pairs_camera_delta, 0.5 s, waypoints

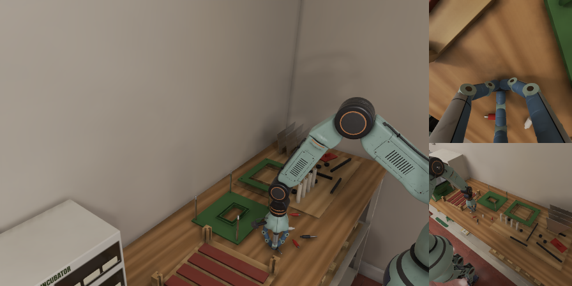R 223 381 1291, -2 90 43, 17 -42 89, 7, tips 0 -10 145, 9 2 144, -14 9 147. Base. Camera 1739, 2 -90 -44

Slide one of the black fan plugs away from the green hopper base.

position x=+0 y=+0 z=+0 grip=+31 thumb thumb_x=+0 thumb_y=-17 thumb_z=+1 index index_x=+15 index_y=+13 index_z=+2 middle middle_x=-10 middle_y=+4 middle_z=+0 | base forward=+0 left=+0 turn_left=+0.0
